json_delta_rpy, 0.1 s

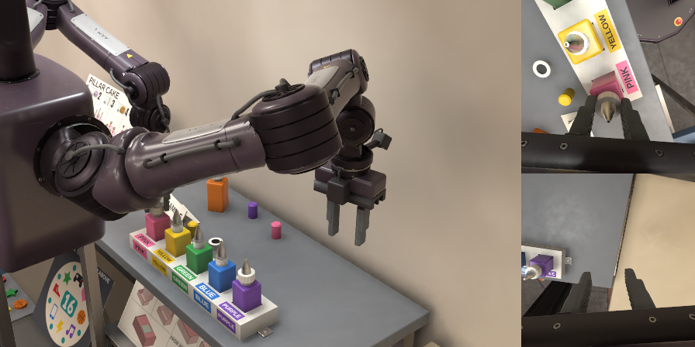R 466 -322 246, 0 0 -100, 23 -97 0, 42. L 384 170 112, 0 0 -100, -87 50 0, 31. Base. Camera -328 -1072 920, 56 69 -46, 78 -63 0

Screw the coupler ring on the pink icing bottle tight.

{"left": {"position": {"x": -0.3, "y": -0.8, "z": -0.1}, "rotation": {"roll": -0.1, "pitch": 0.1, "yaw": -8.3}, "grip": 0.39}}
